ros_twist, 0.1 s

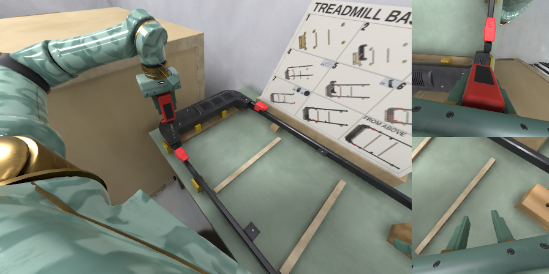R 404 -355 153, 43 25 -87, 50 -86 1, 40. L 397 358 253, 1 1 -100, -87 49 -1, 42. Base. Head 32 50. Camera 145 40 552, 55 34 -77, 53 -85 0

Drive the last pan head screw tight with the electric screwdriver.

right_twist: {linear: {x: 0.000, y: 0.000, z: 0.000}, angular: {x: 0.00, y: 0.00, z: 0.00}}
right_gripper: {position: 0.040}
left_twist: {linear: {x: 0.000, y: 0.000, z: 0.000}, angular: {x: 0.00, y: 0.00, z: 0.00}}
left_gripper: {position: 0.032}
cmd_vel: {linear: {x: 0.000, y: 0.000}, angular: {z: 0.00}}
head: {pan: 0.00, tilt: 0.00}
